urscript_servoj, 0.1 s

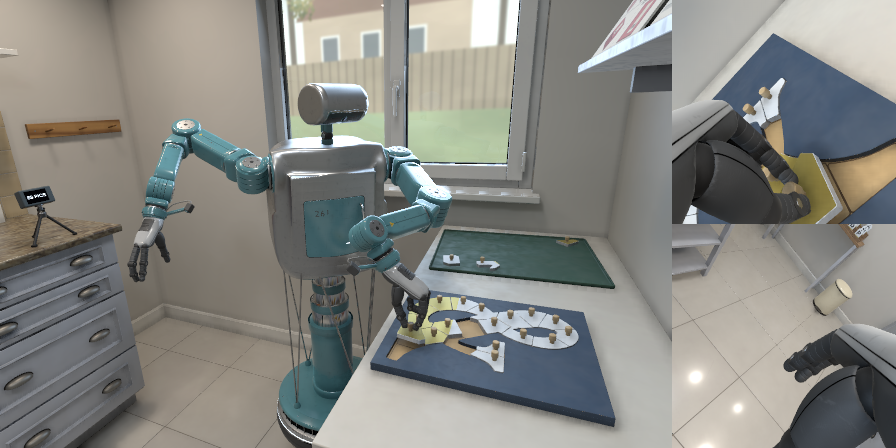R joints 70 147 -90 137 -107 29 -147, 198 -540 122, -5 0 -100, 88 -47 -5, 96, tips 15 -12 123, 21 106 124, 4 106 125. L joints 83 1 -81 65 36 -104 107, 599 47 57, -1 0 -100, -67 -75 0, 1, tips 15 -35 124, 16 -59 126, 7 -44 65. Torso joints 260. Base. Camera 1316 -299 527, -93 24 -28, 26 96 -4
servoj([1.2137, 2.5600, -1.5688, 2.3950, -1.8595, 0.5137, -2.5629]) # right
rq_move(0) # right
set_thumb([0.015, -0.012, 0.123]) # right
set_index([0.021, 0.106, 0.124]) # right
set_middle([0.004, 0.106, 0.125]) # right
servoj([1.4449, 0.0094, -1.4067, 1.1418, 0.6281, -1.8139, 1.8631]) # left
rq_move(251) # left
set_thumb([0.015, -0.035, 0.124]) # left
set_index([0.016, -0.059, 0.126]) # left
set_middle([0.007, -0.044, 0.065]) # left
set_torso([0.260])
set_base([0.000, 0.000, 0.0000])

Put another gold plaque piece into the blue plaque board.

servoj([1.4368, 0.0094, -1.4100, 1.1395, 0.6227, -1.8071, 1.8655]) # left
rq_move(255) # left
set_thumb([0.016, -0.042, 0.122]) # left
set_index([0.017, -0.053, 0.123]) # left
set_middle([0.006, -0.044, 0.065]) # left
set_base([0.000, 0.000, 0.0001])
